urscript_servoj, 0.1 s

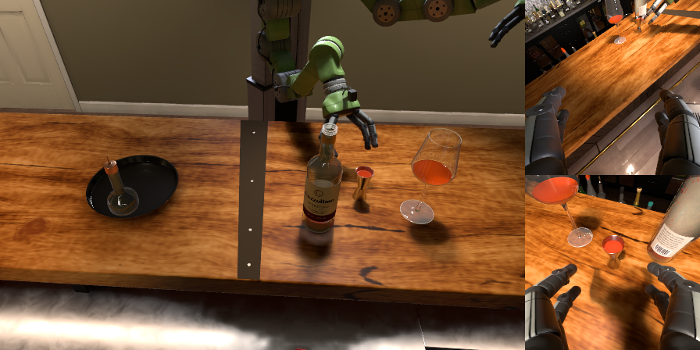R joints 21 -12 63 90 40 -117 129, 566 -382 1202, 66 -25 -71, -35 -94 0, 98, tips 19 -57 146, 18 57 146, -18 57 147, -18 -57 147. L joints 23 51 41 34 120 -148 69, 673 225 1345, 27 -75 -60, -95 -12 -28, 126, tips 18 74 147, 18 -74 147, -18 -74 147, -18 74 147. Torso joints 824. Camera 1018 -1071 1851, -56 48 -68, 66 75 -1
servoj([0.3686, -0.2165, 1.1024, 1.5671, 0.6924, -2.0468, 2.2540]) # right
rq_move(56) # right
set_thumb([0.019, -0.057, 0.146]) # right
set_index([0.018, 0.057, 0.146]) # right
set_middle([-0.018, 0.057, 0.147]) # right
set_ring([-0.018, -0.057, 0.147]) # right
servoj([0.3939, 0.8828, 0.7222, 0.6021, 2.0961, -2.5788, 1.2003]) # left
rq_move(0) # left
set_thumb([0.018, 0.074, 0.147]) # left
set_index([0.018, -0.074, 0.147]) # left
set_middle([-0.018, -0.074, 0.147]) # left
set_ring([-0.018, 0.074, 0.147]) # left
set_torso([0.824])

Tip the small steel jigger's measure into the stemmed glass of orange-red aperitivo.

servoj([0.3712, -0.2174, 1.1024, 1.5678, 0.6939, -2.0462, 2.2524]) # right
rq_move(57) # right
set_index([0.018, 0.057, 0.147]) # right
set_ring([-0.018, -0.058, 0.147]) # right
